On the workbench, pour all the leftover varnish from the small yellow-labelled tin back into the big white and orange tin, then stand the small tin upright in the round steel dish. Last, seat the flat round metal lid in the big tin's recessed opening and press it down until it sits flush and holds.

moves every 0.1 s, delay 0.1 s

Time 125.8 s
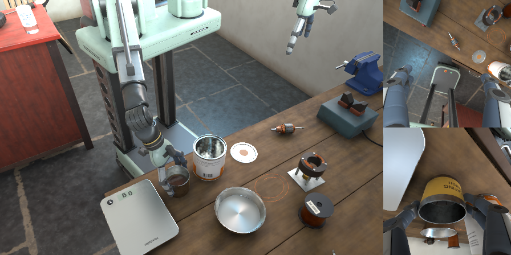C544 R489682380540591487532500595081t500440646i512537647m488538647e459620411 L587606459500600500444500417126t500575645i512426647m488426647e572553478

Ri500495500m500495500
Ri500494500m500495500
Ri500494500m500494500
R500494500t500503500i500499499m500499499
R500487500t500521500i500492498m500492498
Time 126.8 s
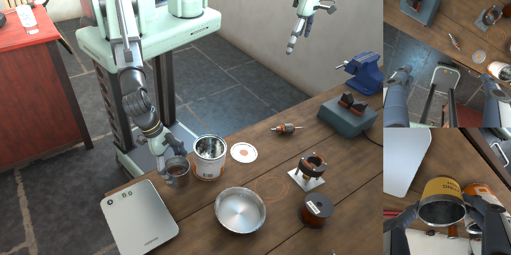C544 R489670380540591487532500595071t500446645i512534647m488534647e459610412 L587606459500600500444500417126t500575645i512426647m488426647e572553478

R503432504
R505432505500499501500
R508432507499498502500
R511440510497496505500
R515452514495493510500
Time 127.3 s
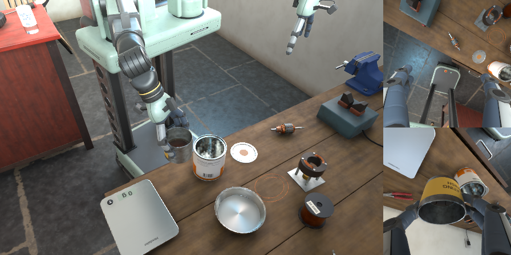C544 R491640381539591487531501595071t500446645i512534647m488534647e461586414 L587606459500600500444500417126t500575645i512426647m488426647e572553478

R518473516494489514500
R518495515493488516500
R515515513493487517500
R512528511493487518500
R510534508493487517500
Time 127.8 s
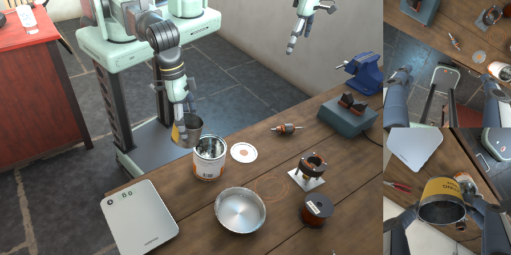C544 R498632387520597483513515598071t500446645i512534647m488534647e474576420 L587606459500600500444500417126t500575645i512426647m488426647e572553478

R508536506493488516500
R505531504494490514500
R502523503495492510500
R501513502497495506500
R500506501
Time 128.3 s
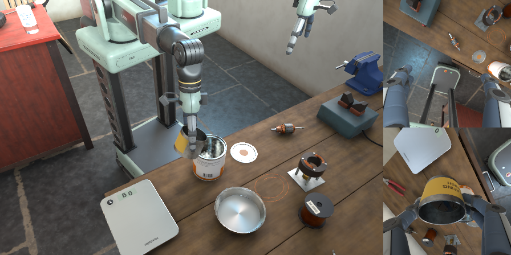C544 R500646389502597477494523597071t500446645i512534647m488534647e486587425 L587606459500600500444500417126t500575645i512426647m488426647e572553478

hold
hold
hold
R501499501498500503500
R502500502496500505500
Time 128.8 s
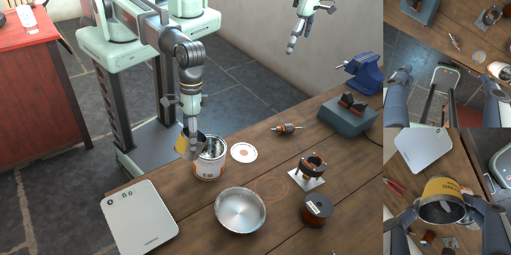C544 R500647389501597476492524597071t500446645i512534647m488534647e486589425 L587606459500600500444500417126t500575645i512426647m488426647e572553478

R503502503494500509500
R504504504492500512500
R505505505491500514500
R505505506490500515500
R505504505490500515500
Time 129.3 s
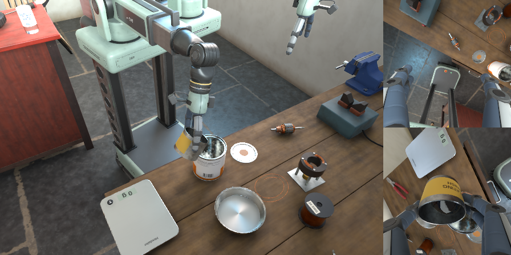C544 R501649390486593467488532594071t500446645i512534647m488534647e494591430 L587606459500600500444500417126t500575645i512426647m488426647e572553478

R505503505490500514500
R505502504491500513500
R505501503491500512500
R505501503492500512500
R505501504492500512500 L500499500
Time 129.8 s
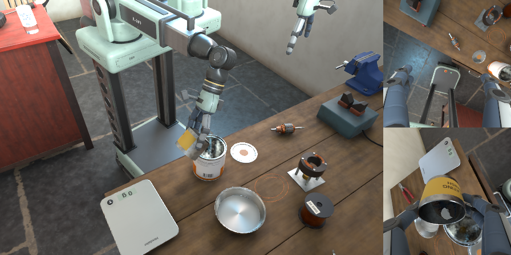C544 R503650392467583455480541589071t500446645i512534647m488534647e505598437 L587606459500600500444500417126t500575645i512426647m488426647e572553478

R504501504492500512500
R504501503492500512500
R505500503492500512500
R505500503492500512500
R505500504492500512500
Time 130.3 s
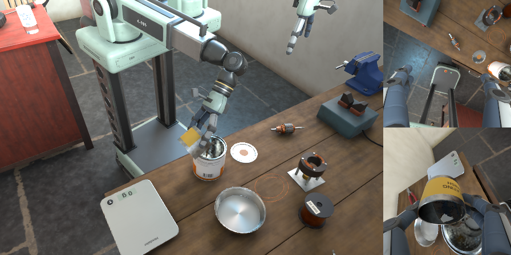C544 R505651393453570446472546584071t500446645i512534647m488534647e514604441 L587606459500600500444500417126t500575645i512426647m488426647e572553477

R505500504492500512500
R505500504492500512500
R506500504492500512500
R505500504492501512500
R506500504492501512500
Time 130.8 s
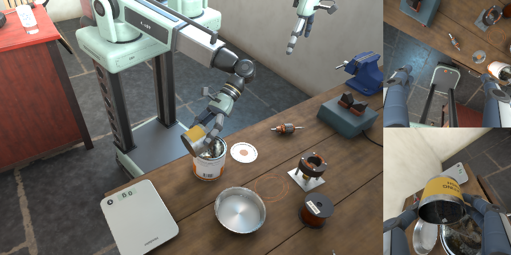C544 R507651394441553439463549579071t500446645i512534647m488534647e522613445 L587606459500600500444500417126t500575645i512426647m488426647e572553477

R505500504492500512500
R506500504492500512500
R506500504492500511500
R506500504492500512500
R506501504492500513500
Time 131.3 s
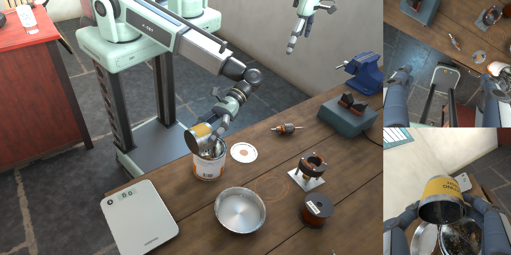C544 R509651395433534434454550573071t500446645i512534647m488534647e529622448 L587606459500600500444500417126t500575645i512426647m488426647e572553477

R506501505491500514500t500536496
R507501505491500514500
R507501505490500514500
R506501504492500512500
R504500503494500509500
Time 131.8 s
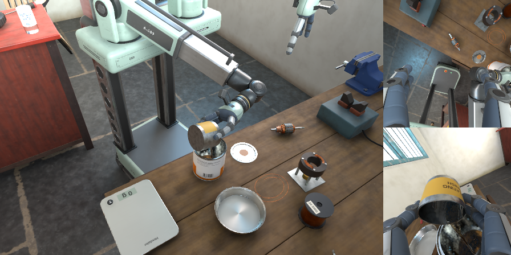C544 R512651397428513432444548568071t500446645i512534647m488534647e535634451 L587606459500600500444500417126t500575645i512426647m488426647e572553477

R502500502497500505500
hold
hold
hold
hold
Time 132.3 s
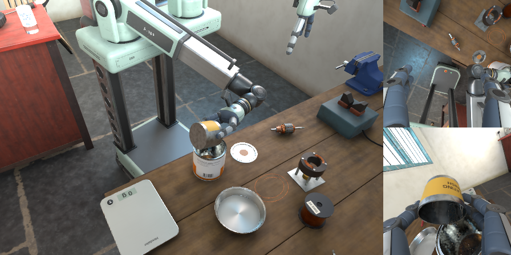C544 R513651398428504431440547565071t500446645i512534647m488534647e537639451 L587606459500600500444500417126t500575645i512426647m488426647e572553477

hold
hold
hold
hold
hold
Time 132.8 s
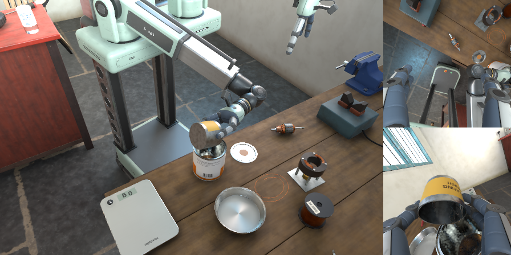C544 R513651398428504431440547565071t500446645i512534647m488534647e537639451 L587606459500600500444500417126t500575645i512426647m488426647e572553477

hold
R499498499501501498500
R500497499502501495500
R500494498504502489500
R501492498505503484500
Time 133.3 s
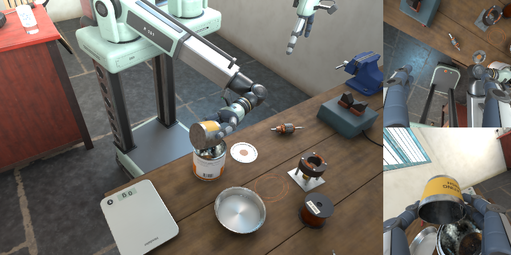C544 R513651398427507432443548566071t500446645i512534647m488534647e537638451 L587606459500600500444500417126t500575645i512426647m488426647e572553477

R502491496506504480500
R503491495507504479500
R504492493508504478500
R504493491508504478500
R505494489508503478500
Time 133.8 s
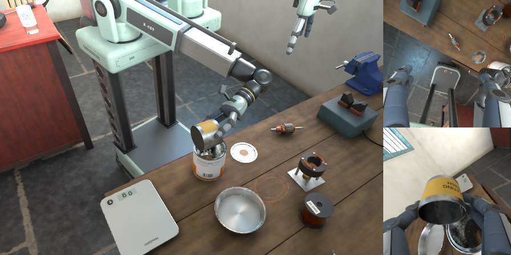C544 R514648395430535438463556574071t500446645i512534647m488534647e536623447 L587606459500600500444500417126t500575645i512426647m488426647e572553477

R506494488508503478500
R507495487508504478500
R507495486508504477500
R508496485508504477500
R508497484508504478500
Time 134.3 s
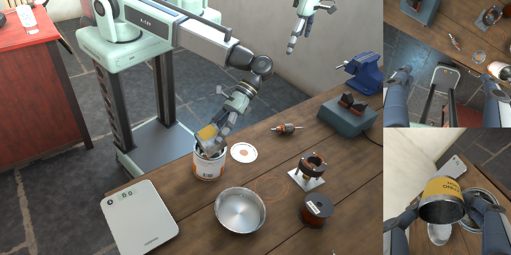C544 R517647390444564447487556582071t500446645i512534647m488534647e532607438 L587606459500600500444500417126t500575645i512426647m488426647e572553477

R508499483508504478500
R509500482507504478500
R509501481507504477500
R509501481507504477500
R509502481508504478500
